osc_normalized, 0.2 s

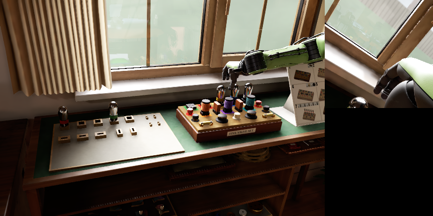R 340 -605 170, -7 -40 -91, -13 -90 41, 46, tips 15 16 125, 24 77 125, 6 77 125, -10 40 66. Base. Camera 977 373 569, -30 -86 -43, -95 31 3

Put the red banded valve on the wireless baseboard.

[0.004, 0.002, -0.002, 0.000, 0.000, 0.000, 0.04, 0.000, 0.000, 0.000, 0.000, 0.000, 0.000, 0.000, 0.000, 0.000, 0.000, 0.000, 0.000, 0.098, 0.000, 0.000]
